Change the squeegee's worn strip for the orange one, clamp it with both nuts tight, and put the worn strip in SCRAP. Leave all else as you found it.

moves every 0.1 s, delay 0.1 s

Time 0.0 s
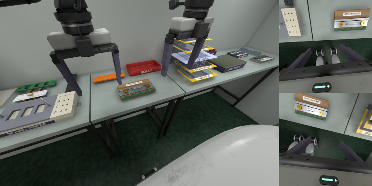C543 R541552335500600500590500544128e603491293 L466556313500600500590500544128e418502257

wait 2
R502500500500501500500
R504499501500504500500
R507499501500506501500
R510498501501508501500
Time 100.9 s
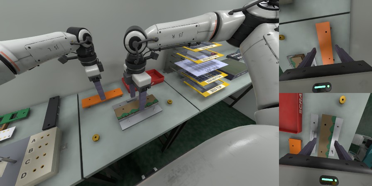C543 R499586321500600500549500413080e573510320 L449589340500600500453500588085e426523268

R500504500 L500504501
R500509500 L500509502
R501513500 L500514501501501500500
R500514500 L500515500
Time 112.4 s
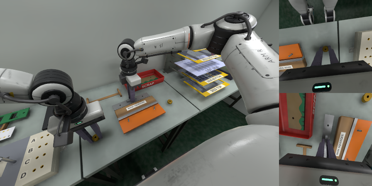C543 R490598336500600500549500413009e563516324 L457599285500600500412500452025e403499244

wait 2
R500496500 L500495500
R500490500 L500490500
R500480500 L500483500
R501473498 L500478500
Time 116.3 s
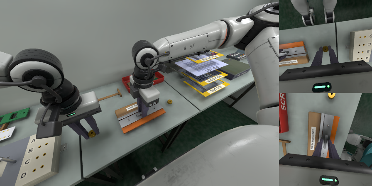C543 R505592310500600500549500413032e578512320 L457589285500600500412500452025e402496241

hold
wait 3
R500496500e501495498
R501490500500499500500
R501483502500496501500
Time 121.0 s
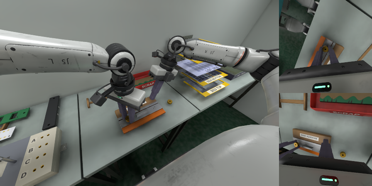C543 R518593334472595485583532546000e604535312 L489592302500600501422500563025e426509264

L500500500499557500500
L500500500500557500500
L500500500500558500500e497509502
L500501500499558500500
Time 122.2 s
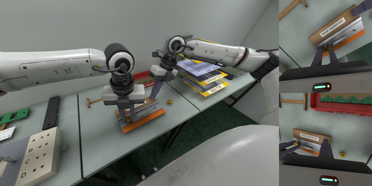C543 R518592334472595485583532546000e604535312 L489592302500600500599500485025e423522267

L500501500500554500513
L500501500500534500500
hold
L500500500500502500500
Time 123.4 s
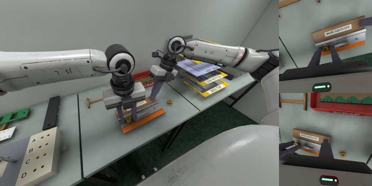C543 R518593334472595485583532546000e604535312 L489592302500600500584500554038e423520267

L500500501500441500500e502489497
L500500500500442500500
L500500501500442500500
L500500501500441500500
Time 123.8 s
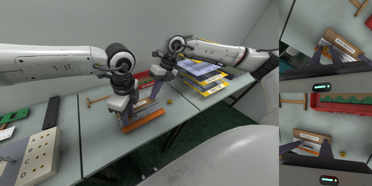C543 R518592334472595485583532546000e604535312 L489592302500600500512500599038e424515266

L500500501500441499500e503487497
L500500500500441499500
L500500500500441500500
L500501500500441500500
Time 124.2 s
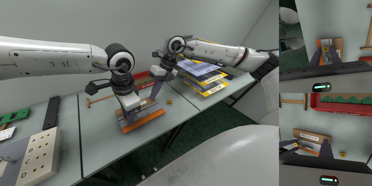C543 R518593334472595485583532546000e604535312 L489592302500600500439500579038e425511265

L500500501500441500500
L500500500500442500500
L500501501500442500500e509484495
L500501500500441500500
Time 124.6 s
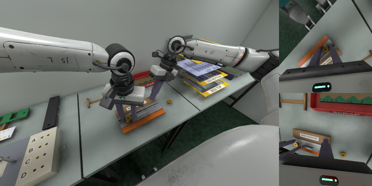C543 R518593334472595485583532546000e604535312 L489592302500600500400500503038e428505263

L500500501500441500500
L500500500500442500500
L500500501500442500500
L500500500499441500500
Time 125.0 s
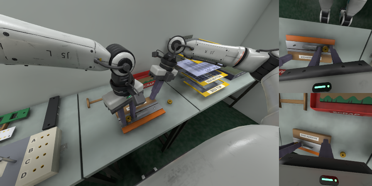C543 R518593334472595485583532546000e604535312 L489592302500600501443501418038e433497260

L499500500499441500500
L500500501500441500500e519482491
L500500501500445500483
L500500500500466500500
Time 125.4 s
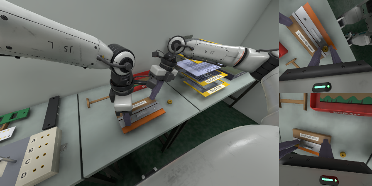C543 R518593334472595485583532546000e604535312 L489592302500600500527500404038e441490257

hold
hold
hold
hold
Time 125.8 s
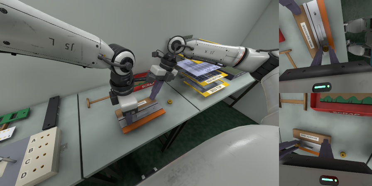C543 R518593334472595485583532546000e604535312 L489592302500600500536500407026e441489256

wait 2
L500501500500524500500
L500501500500549500500
L500501500499558500500
L500501500499558500500
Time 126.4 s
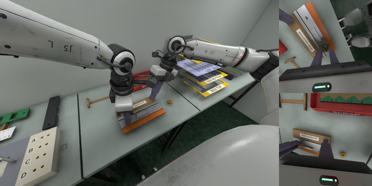C543 R518593334472595485583532546000e604535312 L489592302500600501501501400026e438492258

L500501500500558500500
L500501500500559500500
L500501500500559500500
L500501500499559499500
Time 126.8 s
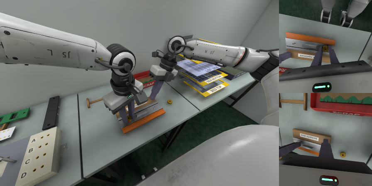C543 R518593334472595485583532546000e604535312 L489592302500600501417500444026e431501262

L500501500499559500500
L500501500500558500500
L500501500500558500500
L500501500499559500500e494512503
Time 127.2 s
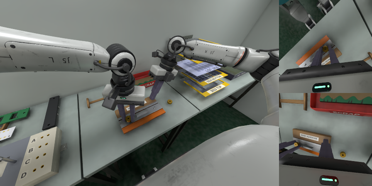C543 R518593334472595485583532546000e604535312 L489592302500600501402500518026e428506264

L500501500499559500500
L500500500499558500500
L500500500499558500500
L500500500499559499500
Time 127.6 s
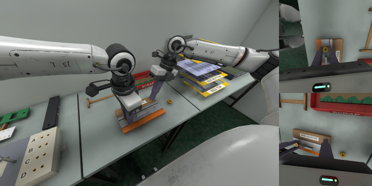C543 R518592333472595485583532546000e604535312 L489592302500600500461499592025e425513265

L500500500499559499500
L500500500500559500500e498508502
L500500500500559500500
L500500500499559500500
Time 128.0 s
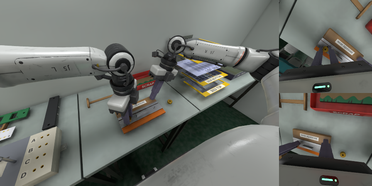C543 R518593333472595485583532546000e604535312 L489592302500600501547499588025e423518266

L500500500500558500500
L500500500500558500500
L500500500500559500500
L500500500500559500500
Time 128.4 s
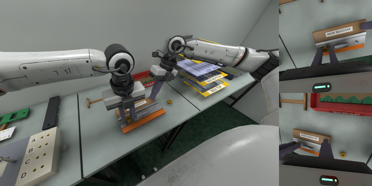C543 R518593333472595485583532546000e604535312 L489592302500600500595499530025e423521267

L500500500500559501500e501504501
L500500500500555501513
L500500500500534500500
L500500500500512500500
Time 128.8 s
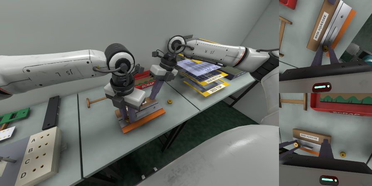C543 R518592333472595485583532546000e604535312 L489592302500600500581500442025e422524268

hold
L500501501500496500500
L499501501500475500500
L499500500500453500500
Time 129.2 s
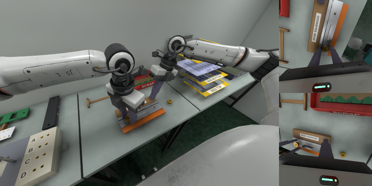C543 R518592334472595485583532546000e604535312 L489592302500600500583500444038e422524268

L500500500500443500500
L500501500499441500500e502491499
L500501500499441500500
L500500501500442500500
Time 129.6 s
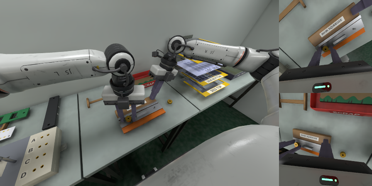C543 R518592334472595485583532546000e604535312 L489592302500600500599500514038e423521267

L501500501500442500500
L501500501500441500500
L500500500500441500500e502488497
L499501500500441500500
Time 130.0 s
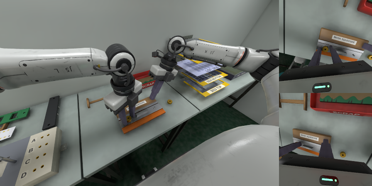C543 R518593334472595485583532546000e604535312 L489592302500600500552500585038e424518267

L500500500500441500500
L500500501500441500500
L500500501500441500500
L500500501500441500500
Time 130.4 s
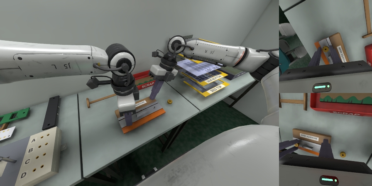C543 R518592334472595485583532546000e604535312 L489592302500600500467500594038e425513266

L500500500500442500500e505485496
L500500500500442500500
L500500500500441500500
L500501501500441500500
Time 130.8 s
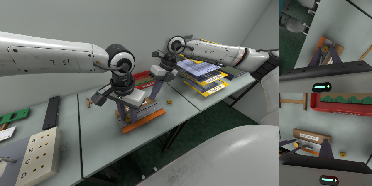C543 R518593334472595485583532546000e604535312 L489592302500600500403500523038e428506264

L500501501500441500500
L500500500500441500500
L500500500500442500500e512482493
L500500500500442500500
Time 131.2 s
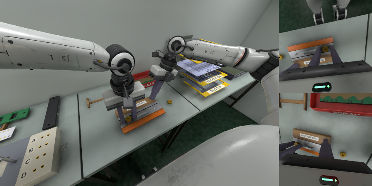C543 R518593334472595485583532546000e604535312 L489592302500600500415500448038e430501262

L500500501500441501500
L500500501500441500500
L500500500500442500500
L499500500499446500483
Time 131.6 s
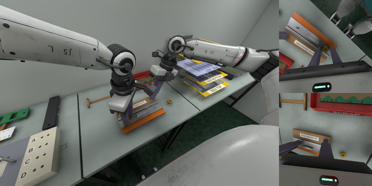C543 R518592334472595485583532546000e604535312 L489592302500600501486501401038e436494259

L500501500499466500500
L500500501500488500500
L500500501
hold
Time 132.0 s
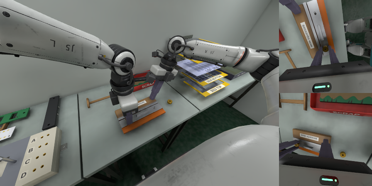C543 R518592334472595485583532546000e604535312 L489592302500600500538500407026e441490257

hold
L500500500500525500500
L500500500500549500500
L500500500500558500500
L500500500500558500500
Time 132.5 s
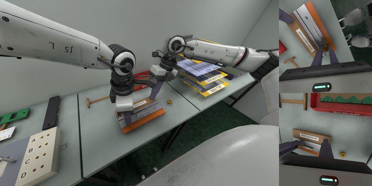C543 R518592333472595485583532546000e604535312 L489592302500600500491500400025e436494259

L500500500499558500500
L500500500499559500500
L500500500499559499500
L500500500499559499500
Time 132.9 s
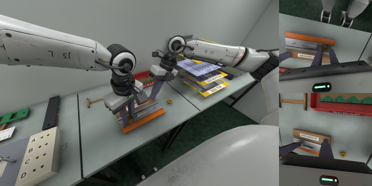C543 R518592333472595485583532546000e604535312 L489592302500600500424500435025e431500261

L500500500500559500500
L500500500500558500500e493512504
L500500500500558500500
L500500500499559500500
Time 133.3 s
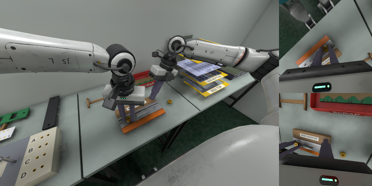C543 R518593333472595485583532546000e604535312 L489592302500600500402500517025e427507264

L500500500499559500500
L500500500500559500500
L500500500500559500500e496510502
L500500500499559500500
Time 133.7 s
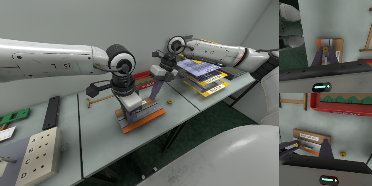C543 R518593333472595485583532546000e604535312 L489592302500600500451499587025e425513265

L500500500499559500500
L500500500499559500500
L500500500499558500500
L500500500500558500500e498507501
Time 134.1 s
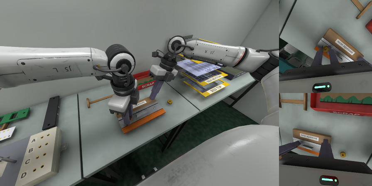C543 R518593334472595485583532546000e604535312 L489592302500600500547500588025e423519267

L500500500500559500500
L500500500499559500500
L500500500499559500500
L500500500500559500500
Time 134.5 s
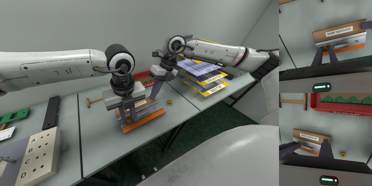C543 R518592334472595485583532546000e604535312 L489592302500600500595500531025e423521267

L500500500500559500500
L500500500500555500513e500504501
L500500500500535500500
hold
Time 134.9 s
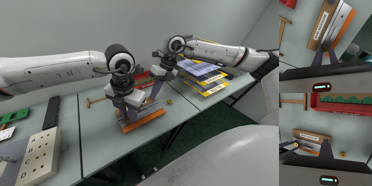C543 R518592333472595485583532546000e604535312 L489592302500600500585500447025e422524268

hold
hold
hold
hold
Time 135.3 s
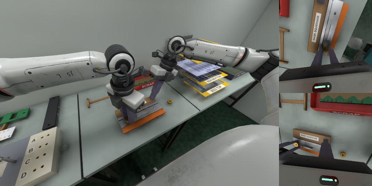C543 R518593334472595485583532546000e604535312 L489592302500600500579500438038e422525268

hold
L500501501500496500500
L500501501500476500500
L500500501500454500500
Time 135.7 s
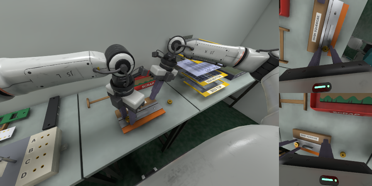C543 R518593334472595485583532546000e604535312 L489593302500600500583500444038e422524268

L500500501500443500500
L500500500500441500500
L500501500499441500500e501490498
L500501500500441500500
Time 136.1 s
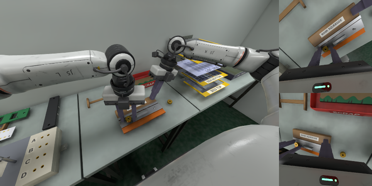C543 R518593334472595485583532546000e604535312 L489592302500600501599500514038e423522267

L500500501500441500500
L500500501500442499500
L500500501500441500500
L500500500500441500500
